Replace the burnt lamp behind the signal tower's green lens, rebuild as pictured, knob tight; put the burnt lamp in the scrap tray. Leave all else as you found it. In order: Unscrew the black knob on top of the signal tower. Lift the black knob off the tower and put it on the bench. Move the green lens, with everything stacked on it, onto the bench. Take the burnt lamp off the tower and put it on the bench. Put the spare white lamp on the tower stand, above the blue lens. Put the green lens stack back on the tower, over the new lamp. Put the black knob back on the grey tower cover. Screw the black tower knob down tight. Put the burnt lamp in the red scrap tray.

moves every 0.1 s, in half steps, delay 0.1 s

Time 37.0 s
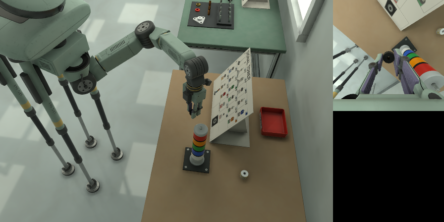C551 R524733435501600499554499416028e477687509

R483606536503576501500
R481608526500578500500
R481608517500576500500
R481606512500570500500
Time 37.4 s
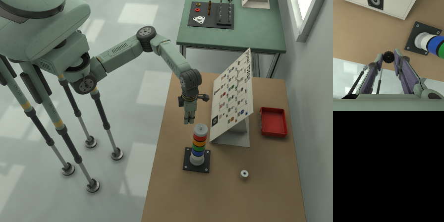C551 R520755442500600500502500400028e477701520

R484600509500560500500
R487588506500544500500
R493572503500524500500
R498554501500510500500
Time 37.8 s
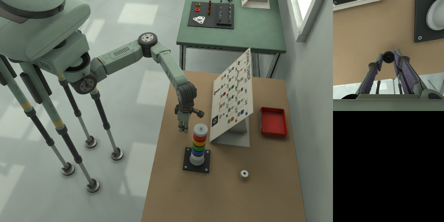C551 R517775443500600500464500407028e476712523

R500536500
R500518500
hold
hold
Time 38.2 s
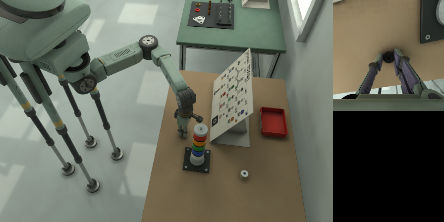C551 R517782443500600500462500408028e476716524

R500500500500500500512
hold
hold
hold
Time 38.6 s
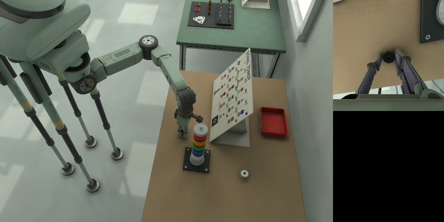C551 R517782443500600500462500408037e476716524

hold
hold
R500478500
R500456496498500496538e497486503
R500438485494502485500
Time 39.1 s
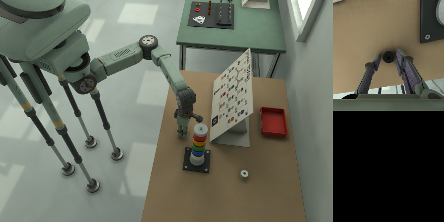C551 R517780443500600500462500408040e476716524

R499434472489504474500
R497440464486506467500
R497452462485508465500
R498458460483508466500
